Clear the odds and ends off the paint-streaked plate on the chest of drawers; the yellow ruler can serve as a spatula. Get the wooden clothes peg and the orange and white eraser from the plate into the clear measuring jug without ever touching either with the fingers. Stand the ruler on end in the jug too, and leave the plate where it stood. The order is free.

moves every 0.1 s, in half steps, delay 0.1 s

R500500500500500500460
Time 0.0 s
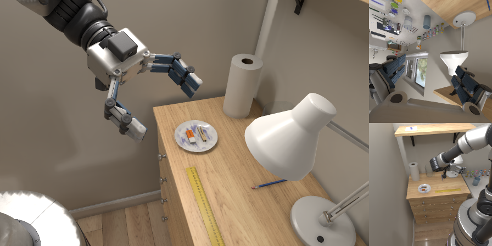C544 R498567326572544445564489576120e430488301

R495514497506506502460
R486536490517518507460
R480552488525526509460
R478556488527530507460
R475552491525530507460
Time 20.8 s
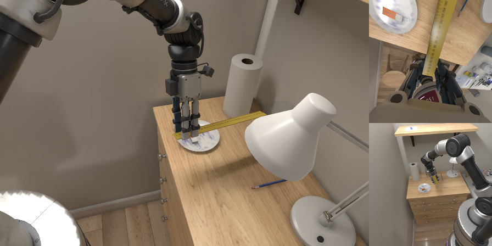C544 R501620371502596473542475413033e459512334

R392512533509512521500
R395512528509510521500
R393512529509510521500
R393518529507510519500
R394518533507512519500
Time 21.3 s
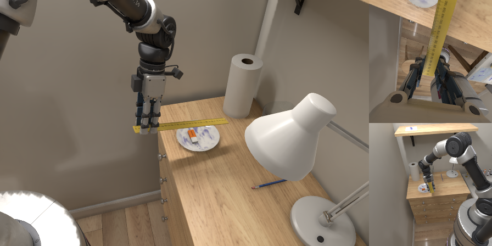C544 R473624378483597481537488408033e452509336

R402518525509510519500
R416516527507510521500
R434520523505508520500
R465532522502506517500
R491544512501502513500
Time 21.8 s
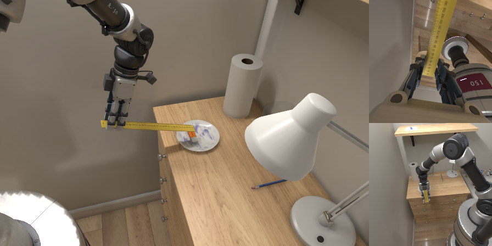C544 R453628384468594487531497405033e449511338

R513542512500502508500
R520536510
R526526505502500499500
R523520500503498495500
R518508503502500494500
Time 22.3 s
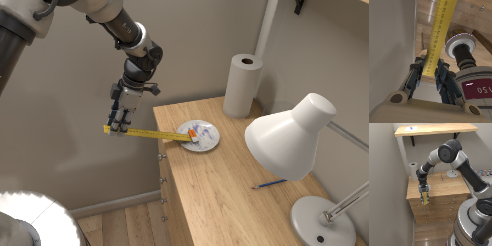C544 R455637387462592488530500404033e454519344

R511504497500500494500
R509498484500500494500
R507496467498498493500
R514496456498498493500
R519502451496498493500
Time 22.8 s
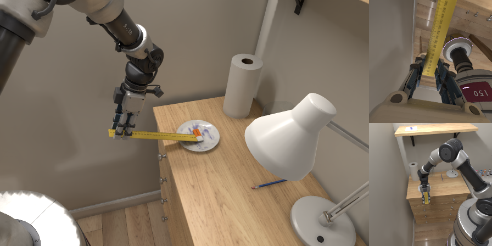C544 R458638383468594488530498405033e454516341

R526514459496498491500
R524522471498498491500
R520522495500500494500
R512520508501500496500
R502520515503500497500
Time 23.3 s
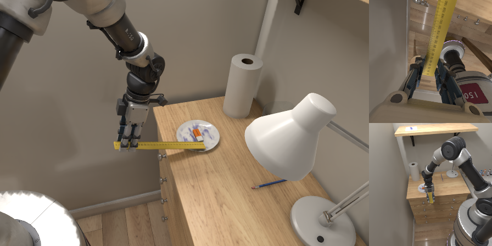C544 R463642376473595486531495405033e456516340

R494514521504502499500
R493506525506502502500
R492504529506502502500
R490504528
R492500523504500501500
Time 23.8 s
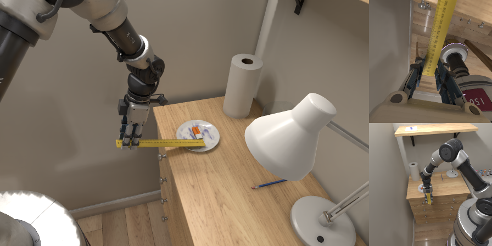C544 R463645381474596490530498405033e456518343

R493500517
R497500510504500501500
R500500485514498504500
R504504455525492507500
R507502444530490510500
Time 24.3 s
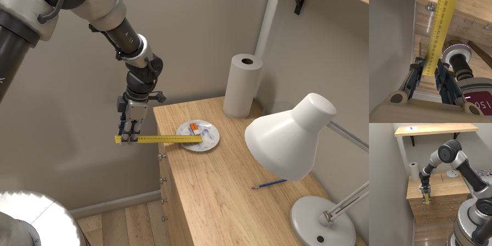C544 R461645383472596497531506405033e457516341

R509504451527490509500
R510504470517492507500
hold
R499500502498500501500
hold
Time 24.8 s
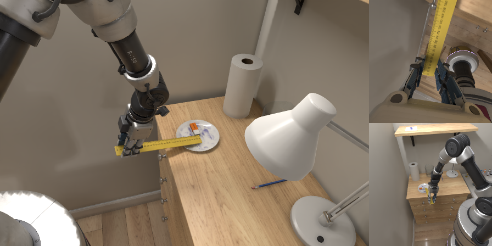C544 R463646374467594511536523410033e461514335

hold
hold
R499502496501498502500
R496502499
R498498501501498504500
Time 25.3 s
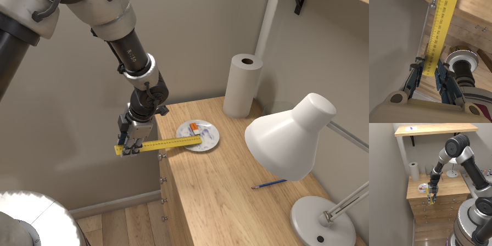C544 R463646374467594510536523410033e461514335

R496498507
R498498508
R497496505
R499490504
R498484506
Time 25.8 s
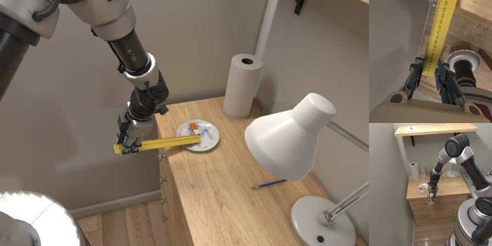C544 R462645376466593510536523409033e461514336

R497476510
R495476511
R497476512504498501500
R498482508510498503500
R498488508515500504500
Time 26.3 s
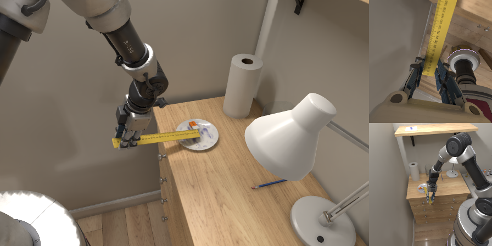C544 R462639378465593511536525410033e459511333

R497492503519500505500
R498496501525500509500
R502506494528498510500
R502514494532500511500
R500518494534500511500
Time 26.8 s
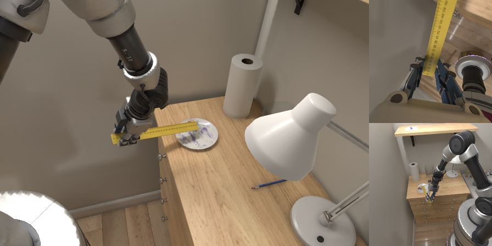C544 R461638378460588528534542416033e462510330

R503522490536498512500
R503526490536498512500
R504522493536498514500
R502522494536498514500
R501524496536498514500
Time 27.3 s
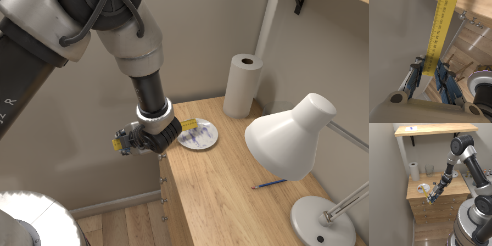C544 R462644376452568556528572436033e480523328

R503528497534498511500
R500528500533500509500
R496528501532500511500
R488522513529506514500
R483510531526514517500
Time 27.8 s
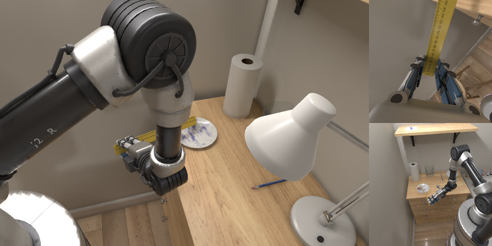C544 R462651376447543573519590461033e493543327

R478512544525522515500
R480520542522522510500
R488524538515520506500
R494522531506516502500
R498516522498510499500
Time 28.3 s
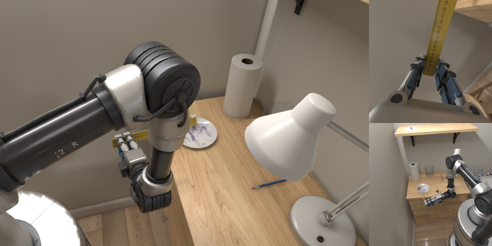C544 R458655386458523588504597476033e492560337

R507514506491502495500
R509506498479498492500
R504500499472498488500
R499498504478500490500
hold
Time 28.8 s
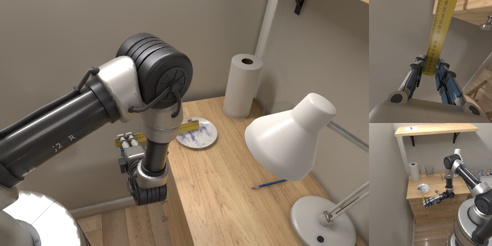C544 R458657388461538584510592463033e488550338

R500500500
hold
R500498500
hold
R500502500499500498500
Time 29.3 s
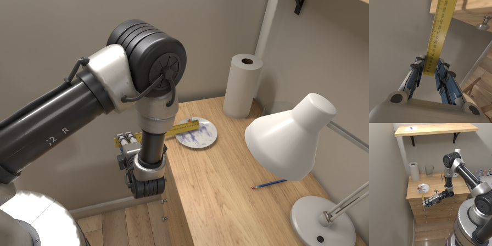C544 R458657388462540583510591461033e488550338

R504498499487498494500
R506492502472498490500
R507492504464498486500
R506492502462496486500
R507496504462496486500
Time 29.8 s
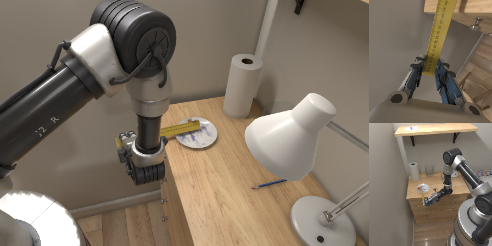C544 R459657388464558573517581444033e479535339

R506498508464498486500
R500502508465498484500
R501502504465496484500
R499502504465496484500
R499500504465496484500
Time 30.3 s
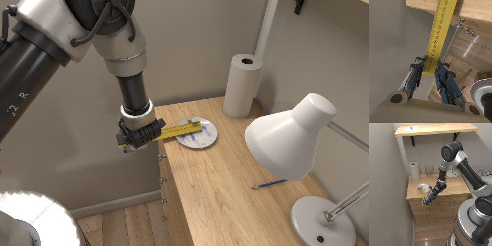C544 R460656389471580552527559424033e468525341

R496500507465498484500
R500496508468498487500
R498502508472498488500
R498504508474498489500
R497502510473498491500
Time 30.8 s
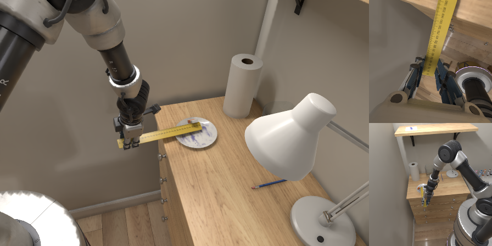C544 R460657391482595524535529411033e455521346

R495496517469498492500
R495498519467498491500
R496496524471498492500
R498490524480498497500
R498494514490498497500
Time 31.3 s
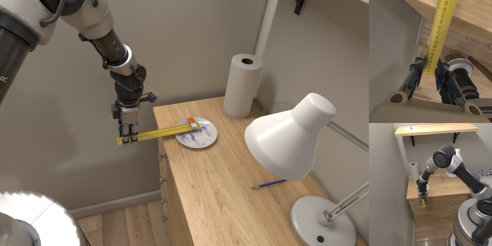C544 R459656395488599500538505408033e450525351

R495498509499500498500
R496504501504500493500
R499498498505500489500
R506478491505498489500
R516458494505498489500
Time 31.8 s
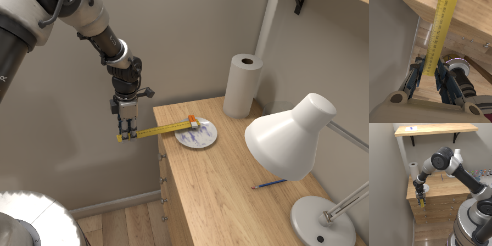C544 R458655397493600498538501408033e447524351

R529444491505498489500
R540436482503496490500
R554436477502496492500
R569444469502496494500
R580456464
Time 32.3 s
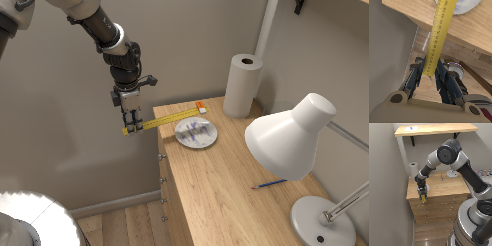C544 R468640393501600502541501409033e448513341

R585464461
R590468460
R594472453501498498500
R594472453
R593470455
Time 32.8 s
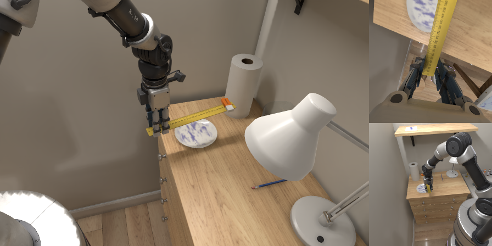C544 R488632384501600502543501410033e456510333

R593480463499500496500
R591486469497500495500
R594492480495500497500
R594500490495500497500
R592508496493500496500
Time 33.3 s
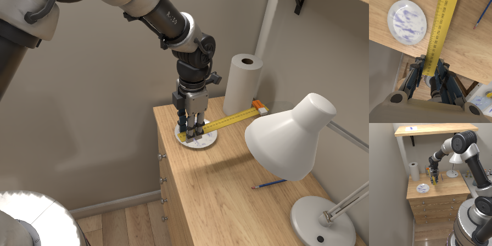C544 R515627374503600500543499410033e469514328

R588508497491500495500
R574500495485498494500
R553496496479498492500
R532494496470496488500
R513492497464496486500
